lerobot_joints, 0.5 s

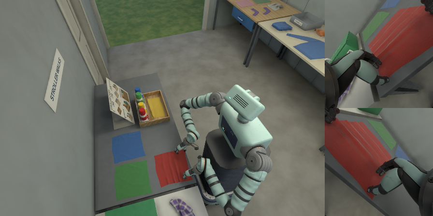R joints 42 43 -71 127 45 -109 121, 367 -106 25, 0 0 -100, 100 0 0, 44, tips 13 8 104, 17 64 105, 3 65 105. L joints 40 39 -68 124 45 -111 119, 371 87 24, 0 0 -100, -100 0 0, 37, tips 13 -14 104, 18 -65 105, 3 -62 105. Torso joints 273. Base. Camera 585 504 1356, -11 -63 -77, -97 25 -7
{"right_j1.pos": 41.7, "right_j2.pos": 43.4, "right_j3.pos": -71.0, "right_j4.pos": 127.1, "right_j5.pos": 44.6, "right_j6.pos": -108.6, "right_j7.pos": 121.4, "right_grip.pos": 54, "right_thumb_x.pos": 12.6, "right_thumb_y.pos": 8.2, "right_thumb_z.pos": 104.5, "right_index_x.pos": 17.4, "right_index_y.pos": 64.3, "right_index_z.pos": 104.9, "right_middle_x.pos": 3.3, "right_middle_y.pos": 64.8, "right_middle_z.pos": 104.7, "left_j1.pos": 40.3, "left_j2.pos": 38.6, "left_j3.pos": -68.3, "left_j4.pos": 124.4, "left_j5.pos": 45.2, "left_j6.pos": -111.1, "left_j7.pos": 119.1, "left_grip.pos": 46, "left_thumb_x.pos": 12.7, "left_thumb_y.pos": -13.9, "left_thumb_z.pos": 104.4, "left_index_x.pos": 18.0, "left_index_y.pos": -64.8, "left_index_z.pos": 105.0, "left_middle_x.pos": 3.1, "left_middle_y.pos": -62.3, "left_middle_z.pos": 104.8, "t1.pos": 273.4, "forward.pos": 0.0, "left.pos": 0.0, "turn_left.pos": 0.0}

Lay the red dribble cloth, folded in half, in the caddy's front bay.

{"right_j1.pos": 48.2, "right_j2.pos": 44.0, "right_j3.pos": -68.6, "right_j4.pos": 117.6, "right_j5.pos": 47.7, "right_j6.pos": -98.5, "right_j7.pos": 113.4, "right_grip.pos": 49, "right_thumb_x.pos": 12.7, "right_thumb_y.pos": 12.4, "right_thumb_z.pos": 104.6, "right_index_x.pos": 17.4, "right_index_y.pos": 65.0, "right_index_z.pos": 104.8, "right_middle_x.pos": 3.3, "right_middle_y.pos": 65.5, "right_middle_z.pos": 104.7, "left_j1.pos": 48.0, "left_j2.pos": 37.8, "left_j3.pos": -65.9, "left_j4.pos": 113.2, "left_j5.pos": 48.6, "left_j6.pos": -101.2, "left_j7.pos": 111.1, "left_grip.pos": 49, "left_thumb_x.pos": 12.8, "left_thumb_y.pos": -12.4, "left_thumb_z.pos": 104.4, "left_index_x.pos": 18.0, "left_index_y.pos": -65.7, "left_index_z.pos": 105.0, "left_middle_x.pos": 3.1, "left_middle_y.pos": -65.3, "left_middle_z.pos": 104.6, "t1.pos": 273.7, "forward.pos": 0.0, "left.pos": 0.3, "turn_left.pos": 0.0}
